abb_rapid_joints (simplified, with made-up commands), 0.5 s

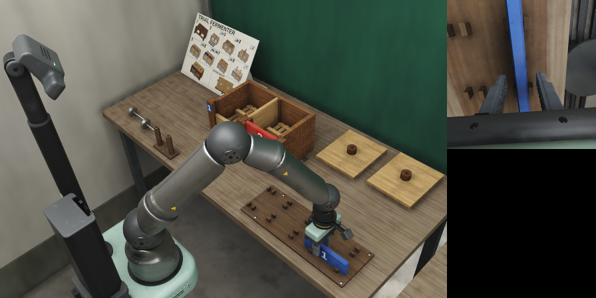R joints 43 36 9 107 -8 38 61, 446 -295 47, 0 0 -100, -100 0 0, 39. Torso joints 504. Base. Camera -275 -809 1234, 45 60 -66, 74 -66 -9
MoveAbsJ [42.7,36.0,8.5,106.7,-8.3,38.0,60.7], v10, fine, tool0;
g_MoveTo 38.6;
Set_torso [503.8];
Set_base [0.0,0.0,0.0];

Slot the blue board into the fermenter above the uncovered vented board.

MoveAbsJ [42.8,35.4,8.6,106.7,-8.1,38.7,60.5], v10, fine, tool0;
g_MoveTo 0.0;
Set_base [0.0,0.2,0.0];
